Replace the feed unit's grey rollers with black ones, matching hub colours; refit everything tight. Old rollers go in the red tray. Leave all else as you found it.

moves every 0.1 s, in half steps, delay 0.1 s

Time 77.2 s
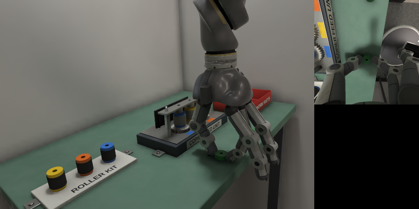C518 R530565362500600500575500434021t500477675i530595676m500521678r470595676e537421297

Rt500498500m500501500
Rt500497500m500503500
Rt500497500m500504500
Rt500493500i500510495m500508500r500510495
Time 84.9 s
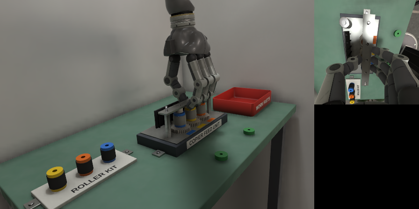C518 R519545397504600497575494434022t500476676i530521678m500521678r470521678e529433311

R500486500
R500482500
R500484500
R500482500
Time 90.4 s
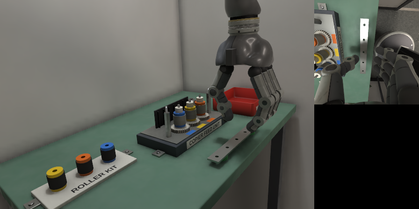C518 R545551374500600500575500434048t500464677i530538680m500535680r470538680e545418298

Rt500450498i500569482m500549498r500569482
Ri500546481m500534494r500546481
Rt500479494m500517495
Ri500514490r500513490
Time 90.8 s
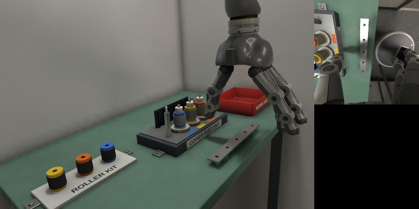C518 R545551374500600500575500434150t500414679i530612667m500587679r470612667e545418298

Rt500495498i500510492r500510492
R500498500t500502499i500508494m500496500r500508493
R500486500t500511499m500488500
R500472502m500488500
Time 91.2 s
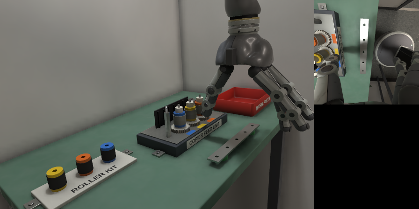C518 R545550374500600500575500434152t500410677i530624657m500587678r470623658e545418298

R498464504t500510499m500489499
R495464509t500508499m500489499r500501500
R492468515500500500500t500507500m500489500
R488472521t500507500m500488500
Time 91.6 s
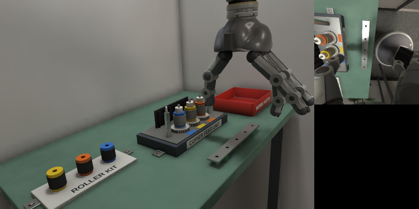C518 R544542375500600500575500434125t500423676i530625657m500571678r470625656e548416295

R485480526t500507500m500487500
R483484530t500507500m500488500
R482488532t500508500m500488500
R482492532t500508499m500488500
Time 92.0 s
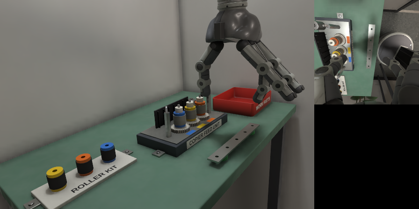C518 R541538382500600500575500434103t500431676i530625657m500557678r470625657e546417297

R482496532t500509500m500488500
R482498532t500510500m500488500
R482498534t500510500m500488500
R482500534t500510500m500488500
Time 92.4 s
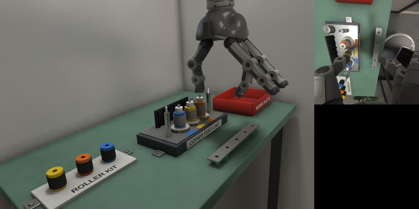C518 R537537389500600500575499433079t500440676i530625657m500543678r470625657e542420302

R482500532t500510500m500495500
R482500532t500511500m500495500
R482500532t500512500m500496500
R482500534t500512500
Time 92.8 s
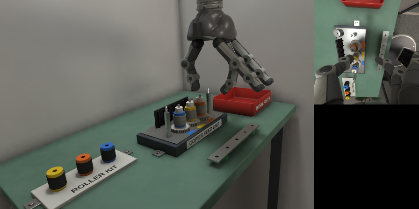C518 R532537396500600500575499434059t500452676i530625657m500534678r470625657e538425307

R482504534t500512500
R482508532t500501500m500497500r500499501
R485516528t500503499i500498502m500492498r500497503
R488524521t500501500i500500499m500499500r500499500
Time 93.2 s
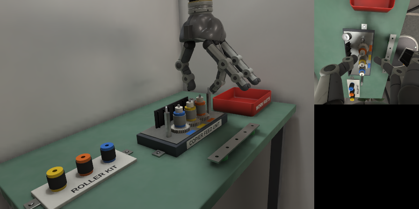C518 R528538404500600500575499434046t500461676i530625657m500530678r470625657e535430313

R493530511t500506499i500499500m500496499r500499500
R496536502t500503500i500501499m500504501r500501499
R500538500m500501500
R502538500t500502500m500504501
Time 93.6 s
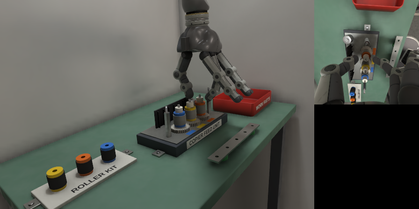C518 R527546406500600499575499434040t500465676i530620661m500528677r470620661e532434317

R502532500i500505496r500505496
R500524500
R500514500i500502498r500502498
hold
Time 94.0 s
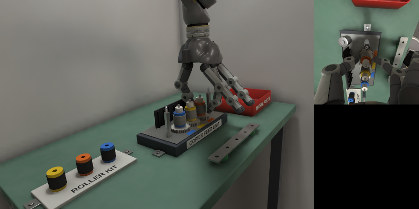C518 R527552406500600500575500434041t500466676i530624657m500531678r470624657e531437319

hold
hold
Rt500504500m500495500
hold
Rt500504500m500495500
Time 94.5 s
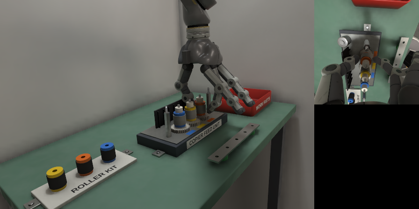C518 R527552406500600500575500434038t500468676i530624657m500529678r470624657e531437319

Rt500504500m500495500
Rt500504500m500495500
Rt500504500m500495500
Rt500505499i500499501m500491497r500499501
Rt500519493i500495504m500471487r500495504
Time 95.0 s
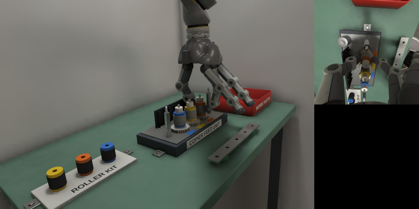C518 R527552406500600500575500434029t500471676i530624657m500524679r470624657e531437319

Rt500531486i500493506m500454474r500493506
Rt500535483i500492506m500451470r500492506
Rt500535483i500492506m500450469r500492506
Ri500492506r500492506
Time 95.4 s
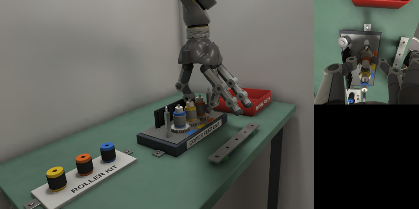C518 R527552406500600500575500434025t500473675i530618662m500521677r470618662e530437319

Rt500530487i500492505m500456475r500492505
Rt500524491i500492505m500463482r500492505
R500496500t500519493i500492505m500470487r500492505
R500492500t500515495i500492505m500475490r500492505
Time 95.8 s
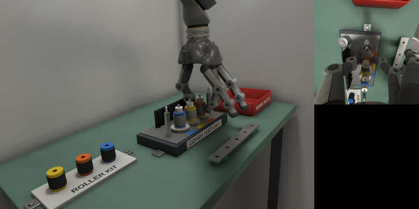C518 R527552406500600500575500434025t500474675i530608669m500522677r470608669e530437319

R500490500t500516495i500492505r500492505
R500486500t500520493i500492504m500470487r500492504
R500484500t500524491i500495502m500465483r500495502
R500484500t500527489m500460479
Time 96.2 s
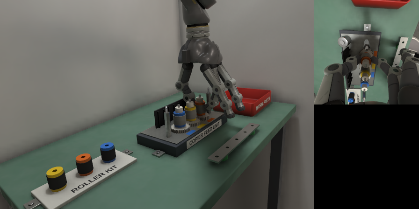C518 R527552406500600500575500434026t500473675i530599675m500522678r470599675e531437318

R500490498t500522491i500496502m500467484r500496502
R500490500t500516494i500495502m500475489r500495502
R502480500i500497501m500475490r500497501
R500468500
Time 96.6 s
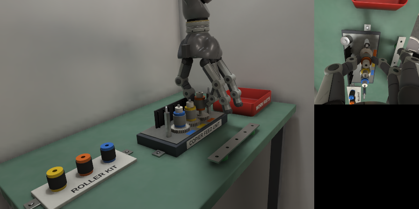C518 R527548406500600500575500434025t500473675i530594677m500522678r470594677e531435317

R500450500
R502434502i500502499r500502499
R518436514
R542452535t500519493m500469486
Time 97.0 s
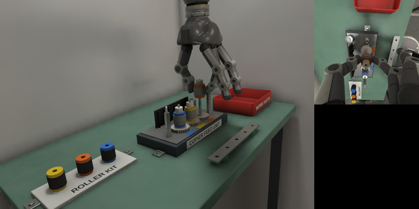C518 R527538406500600500575500434026t500473675i530593677m500522678r470593677e534432315

R565476555t500523491m500464483
R574492564t500526489m500460479
R574500564
R574502562t500520492i500497502m500468485r500497502
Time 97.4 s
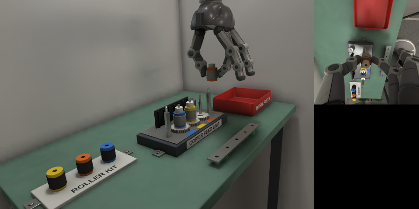C518 R540531417500600500575500434025t500473675i530594676m500522678r470594676e539433322

R573512560t500515495i500497501m500475490r500497501
R569530556i500499501r500499501
R551546544i500501499r500501499
R529556527t500519493i500502499m500469486r500502499
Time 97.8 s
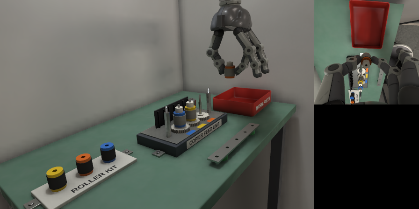C518 R556534430500600499575499434026t500473675i530591678m500522678r470591678e546441336

R513552511t500523491i500502499m500465483r500502499
R504540504t500526489m500460479
R500524500t500530487m500456475
Rt500525490i500498501m500462481r500498501
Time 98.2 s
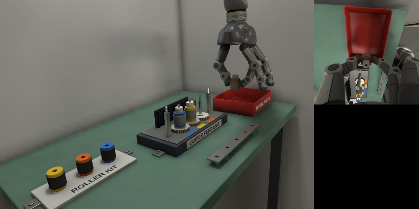C518 R560545434500600499575499434025t500474675i530594677m500522678r470594677e547447341

R500500498t500519493i500495502m500469486r500495502
Rt500515495i500497501m500475490r500497501
R500500500i500499500r500499500
R498508500t500513496i500502499m500478491r500502499
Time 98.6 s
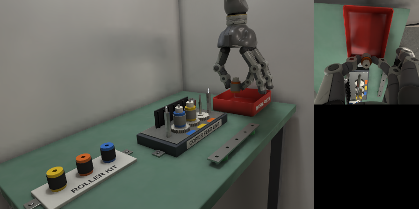C518 R560546434500600500575500434025t500474675i530591678m500522678r470591678e546447341

R496520498t500512496i500503499m500480492r500503499
R494536497t500511497m500482494
R496552498t500510497i500502499m500483494r500502499
R500554500t500509497m500484494
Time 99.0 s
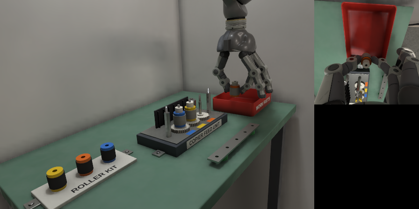C518 R559551434500600500575500434026t500473675i530593677m500522678r470593677e545448342

R502544500m500485494
R502532498t500511496m500482493
R500520500t500509497m500486495
R500510500
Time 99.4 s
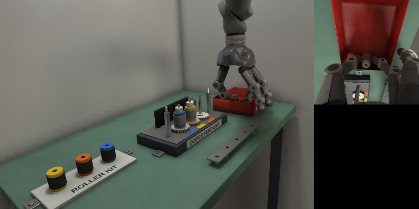C518 R560561434500600500575500434026t500473676i530594676m500522678r470594676e544453344

hold
Rt500511497m500484494
Rt500513496m500481493
Rt500515495m500478491
Rt500507498m500489496
Rt500499500m500500501
Rt500498500m500502500
Rt500497500m500503500
Rt500496500m500504500
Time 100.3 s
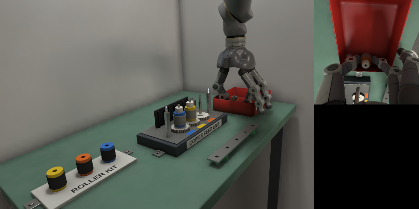C518 R560562434500600500575500434029t500471676i530594676m500523678r470594676e544453345

Ri500502499m500504500r500502499
Rt500498500i500510495m500504500r500510495
Ri500520489m500503500r500520489
R500490500i500520488r500520488
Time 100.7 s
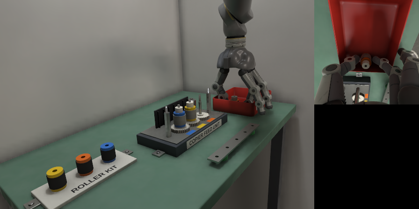C518 R560562434500600500575500434037t500468676i530597675m500528678r470597675e544453345

R500474500i500515490r500515490
R498450500i500511492m500501500r500511492
R498426498i500508494r500508494
R489414491i500506495r500507495
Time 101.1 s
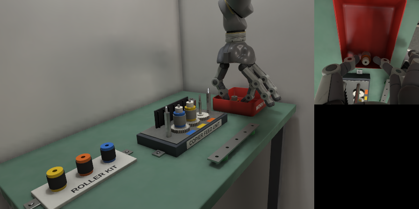C518 R559557434500600500575500434039t500468676i530618662m500529678r470618662e545450343

R471412479i500504497
R451428463
R436454449
R423478441
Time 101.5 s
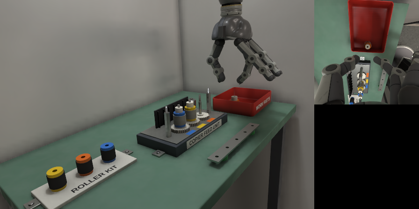C518 R553538429500600501575500434039t500468676i530625657m500530678r470625657e544441335

R418492437
R418498437
R418500437
R418502437
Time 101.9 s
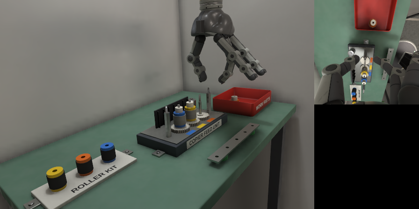C518 R536535415500600500575500433039t500468676i530625657m500530678r470625657e537434321

R418500437
R418500437
R418500437
R418500437
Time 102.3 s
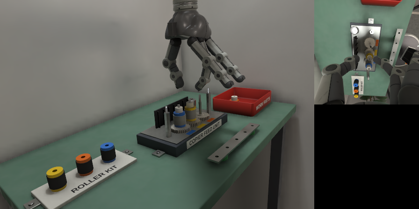C518 R517535401500600500575500433039t500468676i530625657m500530678r470625657e531431310

R418500437
R418500437
R418500437
R418500437
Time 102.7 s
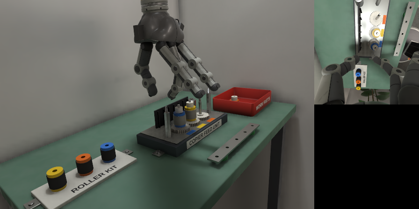C518 R499535387500600500575500433039t500468676i530625657m500530678r470625657e526430299

R418500437
R418500437
R418500435
R420504437
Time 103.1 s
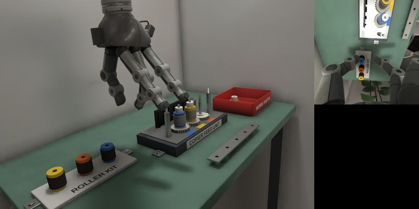C518 R480535373500600500575500433039t500468676i530625657m500530678r470625657e522431290

R420510439
R429528446
R445548458
R467554474
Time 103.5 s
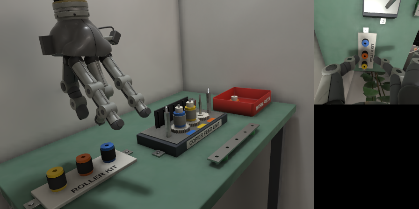C518 R463538359501600500575500434039t500468676i530625657m500530678r470625657e516435283

R487546489
R498528498
R502512502
hold
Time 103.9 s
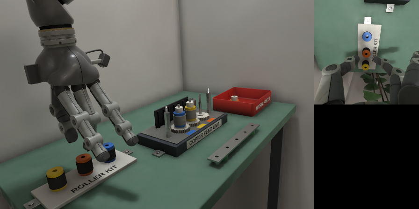C518 R458548355501600500575499433039t500468676i530625657m500530678r470625657e511439283

hold
R500498500
hold
R500502500t500497500m500504500
R502516500
R502532500m500503500
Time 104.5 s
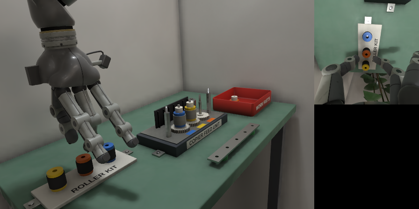C518 R458549355500600500575500434040t500467676i530625657m500531678r470625657e511439283

R500544500
R500548500
R500538498
R502522500
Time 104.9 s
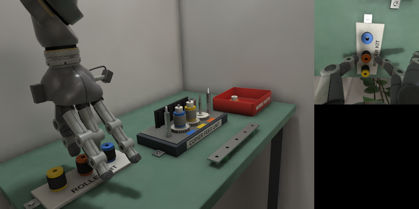C518 R459558355500600500575500434045t500465676i530625657m500533678r470625657e509443284

R502510500
hold
R500500500
hold
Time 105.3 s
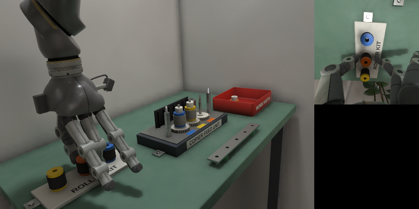C518 R459561355500600500575500434046t500465676i530625657m500533678r470625657e508444284

Rt500504500m500496500
Rt500505500m500495500
Rm500495500
Rt500505500m500495500
Rt500505500m500495500
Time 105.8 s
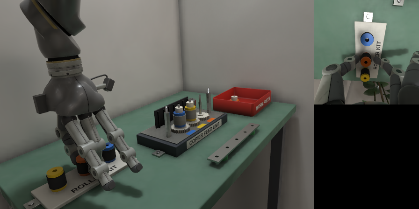C518 R459561355500600500575500434038t500469676i530625657m500529678r470625657e508444284

Rm500495500
Rt500505500m500495500
Rt500501500m500499500
Rt500507498i500498501m500489496r500498501
Rt500514495i500495504m500478491r500495504
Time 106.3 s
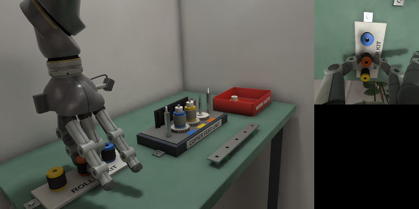C518 R459561355500600500575500434029t500472676i530625657m500525679r470625657e508444284

Rt500519493i500493506m500471488r500493506
Ri500492506r500492506
R500498500t500519493i500492506r500492506
R500488500t500517494i500492506m500476490r500492506
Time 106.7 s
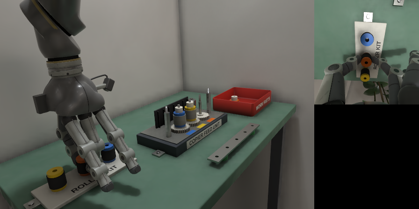C518 R459561355500600500575500434026t500474675i530618663m500523677r470618663e508444284

R500476500t500511497i500492505m500484495r500492505
R502456500t500508498i500492505m500488497r500492505
R504436502i500492505m500488496r500492505
R509416509i500492505r500492505
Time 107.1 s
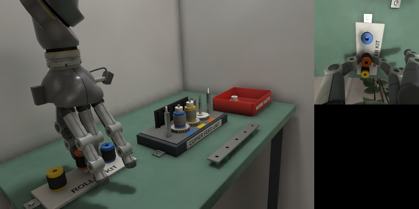C518 R459555355500600500575500434027t500473676i530607670m500523678r470608669e510442283

R522406518i500492504r500492505
R542416531t500510497m500484495r500494503
R562434545t500512496m500481493
R575464558t500514495i500496501m500478492
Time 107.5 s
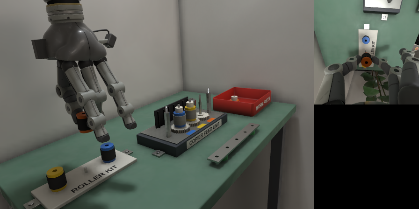C518 R464536359500600500575500434027t500473676i530598675m500523678r470599675e517433283

R584486563t500516494m500476490r500498501
R586498565t500518494i500498501m500473489r500497501
R586498565t500519493m500472488
R586500565
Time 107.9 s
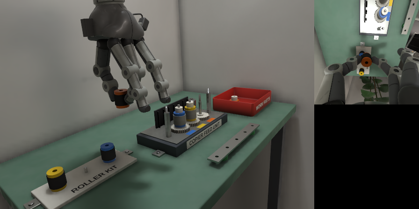C518 R482531373500600500575500434026t500474675i530595676m500523678r470596676e524429290

R586500565
R586498565
R586498565
R586498565
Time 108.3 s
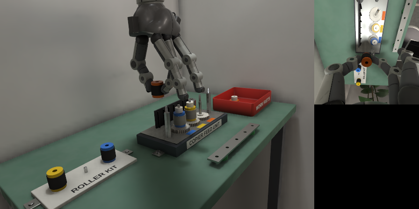C518 R501531387500600500575500434026t500474675i530595676m500523678r470594676e528428299

R586498563
R579502559
R570510552t500516495i500499500m500475490
R546520535t500514495m500478491
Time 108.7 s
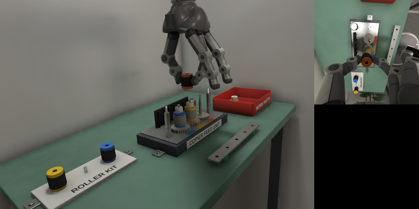C518 R520531401500600499575500434026t500474675i530595676m500523678r470594676e533429309

R522526516t500515495m500476490
R504518504t500517494m500473489
R500506500t500512496m500480493r500499500
Rt500507498m500487496
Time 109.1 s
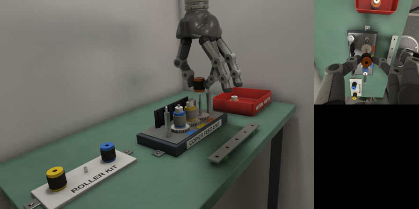C518 R527536406500600500575500434026t500474675i530594676m500523678r470594676e533432314

hold
R500500500r500501500
R500506500
R502514500
